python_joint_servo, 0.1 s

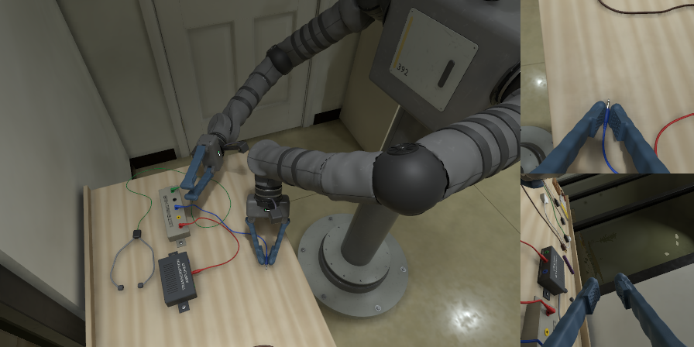R joints 32 37 -50 87 -7 20 143, 662 -81 140, 65 75 11, 4 -18 98, 22. L joints 93 5 -126 88 -136 99 119, 550 108 17, 26 49 -83, 88 -47 0, 5. Camera 723 413 784, -28 -56 -78, -89 45 0
right.servo_j([0.551, 0.640, -0.872, 1.515, -0.125, 0.357, 2.491])
right.gripper.move(0.022)
left.servo_j([1.620, 0.094, -2.197, 1.535, -2.366, 1.731, 2.078])
left.gripper.move(0.005)

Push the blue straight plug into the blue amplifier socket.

left.servo_j([1.639, 0.099, -2.193, 1.547, -2.354, 1.738, 2.058])
left.gripper.move(0.000)
